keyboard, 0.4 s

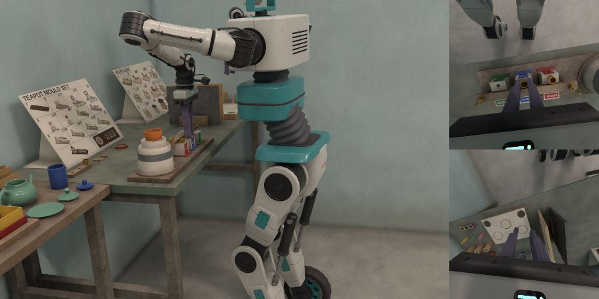R 9 261 2143, -16 98 14, -66 0 -75, 31. L -157 417 1634, -1 100 0, -28 0 -96, 19. Base. Camera 496, -2 29 96, 100 6 0

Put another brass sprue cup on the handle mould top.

L> z15
